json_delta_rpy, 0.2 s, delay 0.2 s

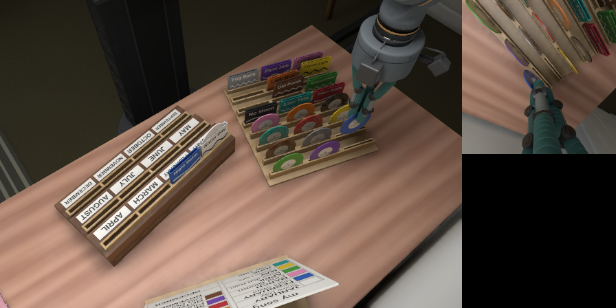R 683 89 142, 0 0 -100, -97 24 0, 6. Base. Camera 922 -416 764, -43 33 -84, 61 79 0

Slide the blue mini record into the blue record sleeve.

{"arm": {"position": {"x": -18.9, "y": -43.0, "z": 7.5}, "rotation": {"roll": -0.1, "pitch": -0.1, "yaw": 3.1}, "grip": 0.03}}
